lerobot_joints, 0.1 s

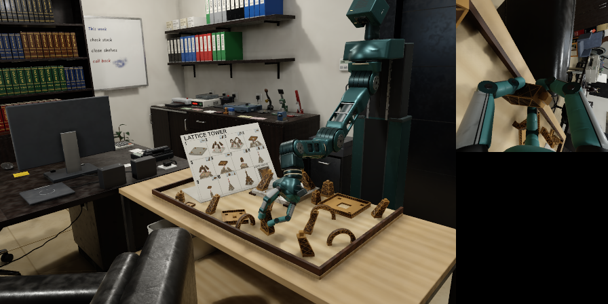R joints -4 50 51 21 -75 50, 779 55 99, 75 -18 -64, 27 -80 54, 25, tips 0 -23 151, 14 8 148, -21 12 150. Torso joints 588. Base. Camera 1526 736 594, -64 -72 -26, -74 67 -4
{"j1.pos": -4.2, "j2.pos": 49.7, "j3.pos": 51.4, "j4.pos": 21.1, "j5.pos": -75.0, "j6.pos": 49.9, "grip.pos": 17, "thumb_x.pos": 0.0, "thumb_y.pos": -22.6, "thumb_z.pos": 151.0, "index_x.pos": 13.8, "index_y.pos": 8.0, "index_z.pos": 148.2, "middle_x.pos": -20.8, "middle_y.pos": 12.0, "middle_z.pos": 150.5, "t1.pos": 588.4, "forward.pos": 0.0, "left.pos": 0.0, "turn_left.pos": 0.0}

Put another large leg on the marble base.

{"j1.pos": -4.2, "j2.pos": 49.7, "j3.pos": 53.6, "j4.pos": 20.9, "j5.pos": -77.1, "j6.pos": 50.8, "grip.pos": 7, "thumb_x.pos": -1.0, "thumb_y.pos": -8.6, "thumb_z.pos": 145.0, "index_x.pos": 12.8, "index_y.pos": 8.0, "index_z.pos": 148.2, "middle_x.pos": -5.8, "middle_y.pos": -3.0, "middle_z.pos": 141.5, "t1.pos": 588.4, "forward.pos": -0.3, "left.pos": 0.0, "turn_left.pos": 0.0}
